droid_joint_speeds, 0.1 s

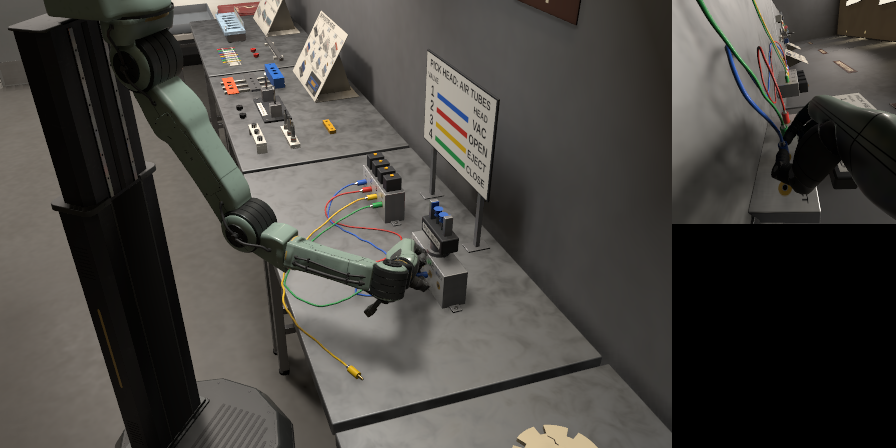R joints 6 26 63 67 -96 -141, 640 168 929, 43 59 -68, -61 75 26, 3, tips 23 39 129, 24 69 131, 8 54 77, -14 51 68. Torso joints 745. Base. Camera 956 -1050 1862, -34 77 -53, 92 38 -4

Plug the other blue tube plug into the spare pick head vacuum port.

[-0.01, 0.03, -0.05, 0.00, 0.02, -0.01, 1.00, 0.000, 0.010, -0.005, 0.000, -0.010, -0.005, 0.000, 0.000, 0.000, 0.000, 0.000, 0.000, 0.000, 0.000, 0.000, 0.00]
